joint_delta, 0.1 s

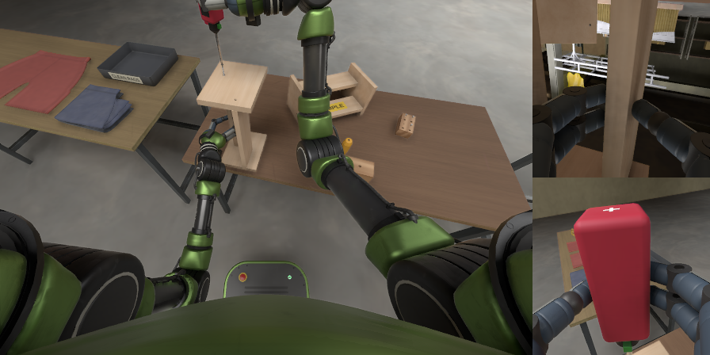R joints -14 56 95 78 -91 68, 670 127 527, 58 80 -15, 81 -59 0, 35, tips 0 -27 145, 12 26 146, -12 26 146. L joints -7 -3 115 -43 -28 -51, 657 136 168, 88 -47 0, 47 88 1, 18, tips 0 17 146, 12 -18 147, -12 -18 146. Torso joints 512. Base. Head 0 60. Camera 100 1 700, 50 0 -87, 0 -100 0

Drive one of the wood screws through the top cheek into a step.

R500491503500502493485t500534486i500470486m500469487 L500503497501499499482t500476488i500518492m500518493 B500500500 E499500
